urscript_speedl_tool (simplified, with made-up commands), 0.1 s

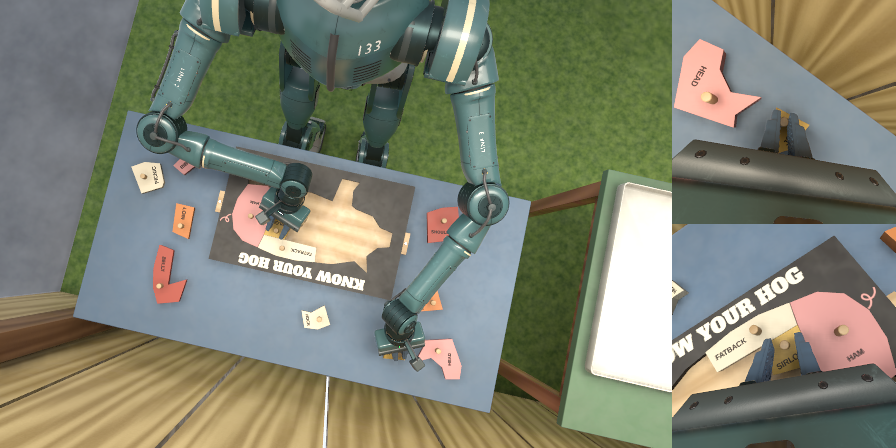R -144 1207 79, -31 83 -47, -84 0 54, 30. L 167 1215 -235, 11 83 -55, -98 0 -20, 11. Base. Camera 1245, 1 100 8, 100 -1 0

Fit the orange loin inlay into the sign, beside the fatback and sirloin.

right: speedl(in_tool([0.052, 0.013, -0.064, 0.05, 0.00, -0.07]), a=5)
right: rq_move(179)
left: speedl(in_tool([0.036, 0.001, -0.083, -0.05, 0.00, 0.08]), a=5)
left: rq_move(242)
set_base([0.000, 0.000, 0.00])
